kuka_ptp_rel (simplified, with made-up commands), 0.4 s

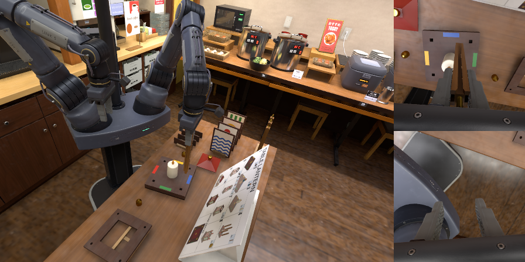R joints -17 -5 20 129 -15 68 -5, 241 -121 312, 0 1 -100, 76 -66 0, 42. L joints -24 33 -4 90 -18 66 64, 478 87 275, 0 0 -100, 56 -83 0, 17. Torso joints 584. Base. Camera 928 -292 772, -59 53 -61, 60 79 11

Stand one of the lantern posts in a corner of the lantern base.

L: PTP_REL {A1 -9.54, A2 4.39, A3 1.06, A4 3.93, A5 0.78, A6 -4.80, A7 13.67}
L: GRIP(0.0)
